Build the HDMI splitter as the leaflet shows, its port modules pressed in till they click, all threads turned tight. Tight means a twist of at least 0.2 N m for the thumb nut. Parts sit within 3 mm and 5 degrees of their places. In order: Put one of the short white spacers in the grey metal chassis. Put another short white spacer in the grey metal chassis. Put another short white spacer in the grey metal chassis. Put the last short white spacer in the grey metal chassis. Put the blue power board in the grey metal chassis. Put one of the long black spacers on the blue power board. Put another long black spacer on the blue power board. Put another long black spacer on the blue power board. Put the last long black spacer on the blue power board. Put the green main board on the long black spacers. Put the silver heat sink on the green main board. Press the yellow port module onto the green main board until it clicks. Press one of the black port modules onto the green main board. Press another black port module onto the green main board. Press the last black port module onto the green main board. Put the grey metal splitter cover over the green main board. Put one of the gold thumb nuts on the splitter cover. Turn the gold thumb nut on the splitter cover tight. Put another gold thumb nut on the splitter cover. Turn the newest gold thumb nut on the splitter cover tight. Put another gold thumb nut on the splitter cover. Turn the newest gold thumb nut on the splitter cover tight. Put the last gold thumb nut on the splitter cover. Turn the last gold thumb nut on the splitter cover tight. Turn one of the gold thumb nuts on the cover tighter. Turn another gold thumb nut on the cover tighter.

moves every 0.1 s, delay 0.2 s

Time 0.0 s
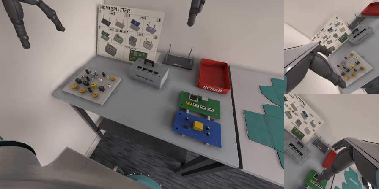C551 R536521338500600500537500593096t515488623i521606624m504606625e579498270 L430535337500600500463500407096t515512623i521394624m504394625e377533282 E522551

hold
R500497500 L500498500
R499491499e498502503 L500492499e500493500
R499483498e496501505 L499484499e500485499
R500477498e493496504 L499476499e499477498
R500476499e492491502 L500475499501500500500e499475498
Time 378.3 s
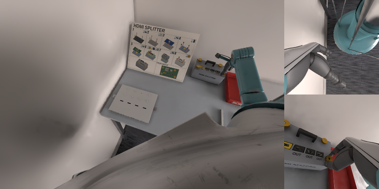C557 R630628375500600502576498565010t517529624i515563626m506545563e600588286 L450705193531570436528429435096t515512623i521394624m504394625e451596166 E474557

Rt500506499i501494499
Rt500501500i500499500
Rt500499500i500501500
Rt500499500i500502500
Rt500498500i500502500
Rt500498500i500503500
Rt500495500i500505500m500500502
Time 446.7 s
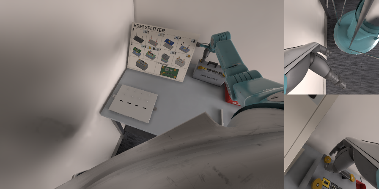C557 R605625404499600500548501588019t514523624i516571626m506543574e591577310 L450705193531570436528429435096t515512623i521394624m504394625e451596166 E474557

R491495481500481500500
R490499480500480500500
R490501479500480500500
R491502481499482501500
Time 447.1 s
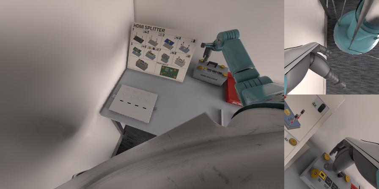C557 R602620398500600500527500596019t514523624i516571626m506543574e599578302 L450705193531570436528429435096t515512623i521394624m504394625e451596166 E474557

R493503484499485501500
R495503489500489500500
R496504492500492500500
R497502495
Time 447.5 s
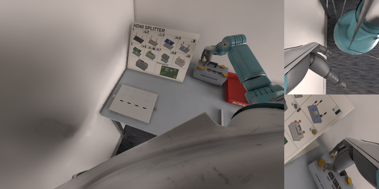C557 R599621390500600499502501600019t514523624i516571626m506543574e605578295 L450705193531570436528429435096t515512623i521394624m504394625e451596166 E474557

R499501498
hold
hold
R501508501500496500500
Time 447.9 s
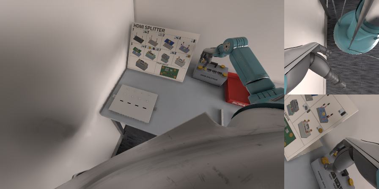C557 R597622388500600500494500600019t514523624i516571626m506543574e606579293 L450705193531570436528429435096t515512623i521394624m504394625e451596166 E474557

R501516501500493500500
R501518501
R500514501
R500508500
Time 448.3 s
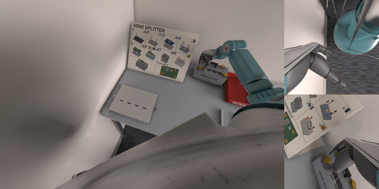C557 R598626388500600499488501599019t514523624i516571626m506543574e606579293 L450705193531570436528429435096t515512623i521394624m504394625e451596166 E474557

R500503500
hold
hold
Rt501502501i500496500
Rt501504501i500494500
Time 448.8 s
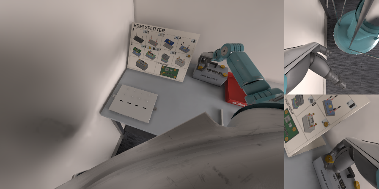C557 R598629388500600499488501599019t514523624i516571626m506543574e604580293 L450705193531570436528429435096t515512623i521394624m504394625e451596166 E474557

Rt501504500i500493499
Rt500506500i500493500
Rt500505500i499498500
Rt500505500
Rt501504499i501493498
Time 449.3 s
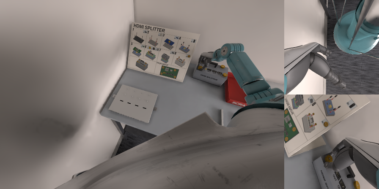C557 R598629388500600499488501599012t515527624i515566626m506543574e604580293 L450705193531570436528429435096t515512623i521394624m504394625e451596166 E474557

Rt501513496i503482495m500500497
Rt502521492i504473490
Rt503524490i505472488m500500497
Rt502525490i505472488m500500497
R500500499501506500500i505472489m500500497
R500500499501513500500m500500497
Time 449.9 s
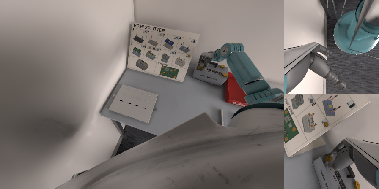C557 R598629388500600499488500599008t515531624i515563626m506543572e604580293 L450705193531570436528429435096t515512623i521394624m504394625e451596166 E474557

R500500499500516500500t503525491m500500497
R500500499499515500500
R500500499500510500500m500500497
R500500499
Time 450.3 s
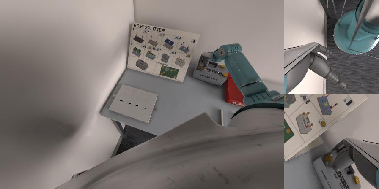C557 R598629388500600501503499600007t514531624i518563626m506543568e603582292 L450705193531570436528429435096t515512623i521394624m504394625e451596166 E474557

Rt507525491m500500497
hold
R500500499499501500500
R500500499499506500500t508524491m500501499
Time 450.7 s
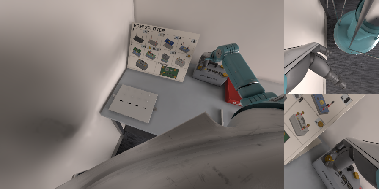C557 R598629388500600501512499599007t512531624i519563626m506543564e602583292 L450705193531570436528429435096t515512623i521394624m504394625e451596166 E474557

R500500499499511500500
R500500499500513500500
R500500499500514500500t509525491i501472488m500501499
R500500499499515500500
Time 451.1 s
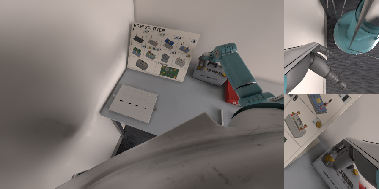C557 R598629388500600500519500598007t512531624i519563626m506544563e601584292 L450705193531570436528429435096t515512623i521394624m504394625e451596166 E474557

R500500500499514500500t511525491
hold
R500500499500504499500
Rt512526490i502473488
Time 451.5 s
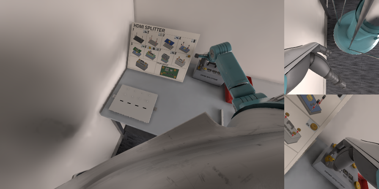C557 R598629388500600500539500592008t512531624i518563626m506545562e597586293 L450705193531570436528429435096t515512623i521394624m504394625e451596166 E474557

hold
hold
R500500499499505501500
R500500499499510501500t512526490
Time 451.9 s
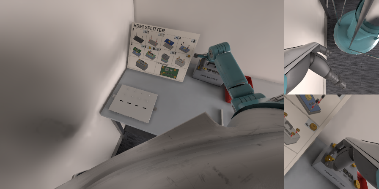C557 R598629388500600501540499591008t513531624i519563626m506545562e596587293 L450705193531570436528429435096t515512623i521394624m504394625e451596166 E474557

R500500499499513500500
R499500499499512500500
R499500499500508500500
Rt512526490
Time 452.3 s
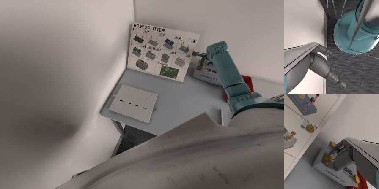C557 R598629388500600500550500587008t514530624i519563626m506545562e594588294 L450705193531570436528429435096t515512623i521394624m504394625e451596166 E474557

hold
hold
R499500499499505501500
R499500499499510501500t513526489
